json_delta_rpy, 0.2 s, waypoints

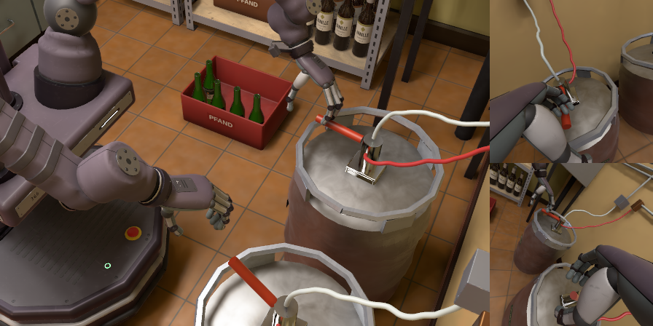R 558 -98 755, 9 0 -100, 57 82 6, 50, tips 15 9 140, 21 74 140, 4 75 140, -13 75 136, -27 78 121. L 577 404 612, 1 -30 -96, -100 2 -2, 80, tips 15 6 140, 21 -90 141, 5 -89 140, -13 -91 135, -27 -93 121. Camera 919 -581 1636, -30 57 -77, 88 47 0

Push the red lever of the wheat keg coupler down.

{"right": {"position": {"x": 0.1, "y": 0.0, "z": 0.0}, "thumb": {"thumb_x": 0.1, "thumb_y": 0.2, "thumb_z": 0.0}, "index": {"index_x": 0.0, "index_y": -0.1, "index_z": 0.0}, "middle": {"middle_x": -0.3, "middle_y": 0.0, "middle_z": -0.3}, "ring": {"ring_x": 0.0, "ring_y": 0.1, "ring_z": 0.0}, "little": {"little_x": 0.0, "little_y": -0.5, "little_z": -0.6}}, "left": {"position": {"x": -3.8, "y": 1.6, "z": -24.0}, "rotation": {"roll": -0.1, "pitch": 0.9, "yaw": 0.4}, "grip": 0.69, "thumb": {"thumb_x": 0.2, "thumb_y": 0.7, "thumb_z": 0.1}, "index": {"index_x": 0.0, "index_y": -0.1, "index_z": 0.0}, "middle": {"middle_x": -2.0, "middle_y": 3.0, "middle_z": 1.0}, "ring": {"ring_x": 0.1, "ring_y": 3.3, "ring_z": 0.3}, "little": {"little_x": 0.0, "little_y": -0.2, "little_z": 0.0}}}
